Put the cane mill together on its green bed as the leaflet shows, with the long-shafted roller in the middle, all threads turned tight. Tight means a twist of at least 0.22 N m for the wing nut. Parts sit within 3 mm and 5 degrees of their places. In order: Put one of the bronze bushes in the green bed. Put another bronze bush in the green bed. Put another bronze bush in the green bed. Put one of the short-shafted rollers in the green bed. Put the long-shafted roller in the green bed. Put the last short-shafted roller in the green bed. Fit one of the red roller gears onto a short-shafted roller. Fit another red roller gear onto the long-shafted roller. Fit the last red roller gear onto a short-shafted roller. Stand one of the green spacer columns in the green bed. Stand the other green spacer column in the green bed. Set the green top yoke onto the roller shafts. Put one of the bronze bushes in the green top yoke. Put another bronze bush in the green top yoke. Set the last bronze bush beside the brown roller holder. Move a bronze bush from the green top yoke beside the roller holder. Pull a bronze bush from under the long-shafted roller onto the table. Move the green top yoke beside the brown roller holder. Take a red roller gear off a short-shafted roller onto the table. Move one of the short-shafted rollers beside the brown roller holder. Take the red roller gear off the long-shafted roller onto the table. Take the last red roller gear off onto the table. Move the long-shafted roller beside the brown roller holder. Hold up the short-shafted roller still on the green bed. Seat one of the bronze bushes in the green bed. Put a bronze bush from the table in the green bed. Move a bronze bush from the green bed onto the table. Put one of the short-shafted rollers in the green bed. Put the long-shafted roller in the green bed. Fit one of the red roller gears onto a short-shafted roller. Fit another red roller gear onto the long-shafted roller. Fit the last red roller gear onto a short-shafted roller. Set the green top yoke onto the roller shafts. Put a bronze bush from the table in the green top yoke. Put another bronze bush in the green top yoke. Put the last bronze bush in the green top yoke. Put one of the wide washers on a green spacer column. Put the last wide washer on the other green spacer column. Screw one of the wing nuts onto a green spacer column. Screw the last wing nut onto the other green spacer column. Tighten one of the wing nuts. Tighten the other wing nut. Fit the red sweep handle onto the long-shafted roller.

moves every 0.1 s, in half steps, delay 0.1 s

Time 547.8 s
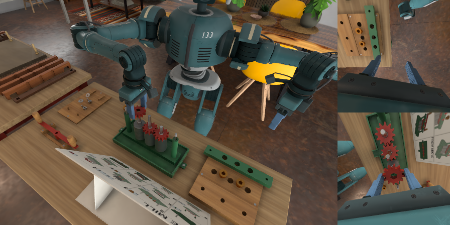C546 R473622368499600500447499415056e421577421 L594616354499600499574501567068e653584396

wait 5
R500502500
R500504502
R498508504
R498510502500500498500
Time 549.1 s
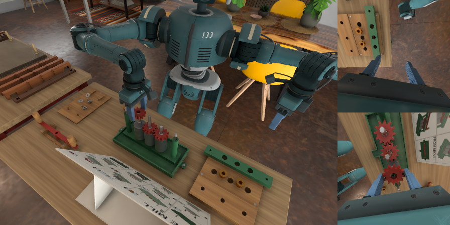C546 R473625368500600499447500415056e421579421 L594616354499600499574501567068e653584396

R500510500
R500510500
R500510500
R500510500
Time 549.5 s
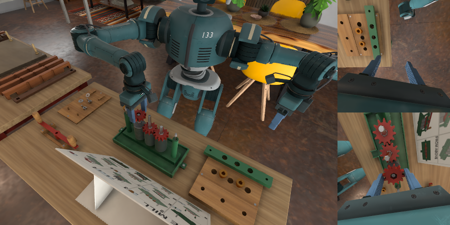C546 R473627368500600499447500415056e421580421 L594616354499600499574501567068e653584396

R500510500
R500510502
R500510502
R500510500
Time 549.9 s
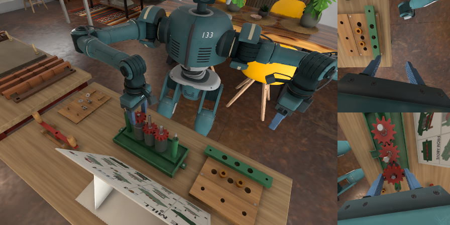C546 R473629368500600499447500415056e420581422 L594616354499600499574501567068e653584396

R500510500
R500510500
R500510500
R500510500
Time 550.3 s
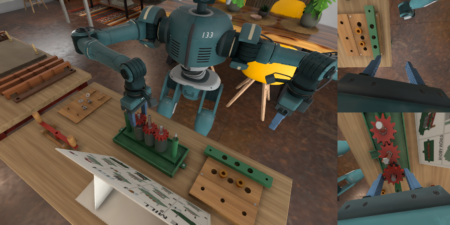C546 R473632368500600499447500415056e420583422 L594616354499600499574501567068e653584396

R500510500
R500510500
R500510500
R500510500
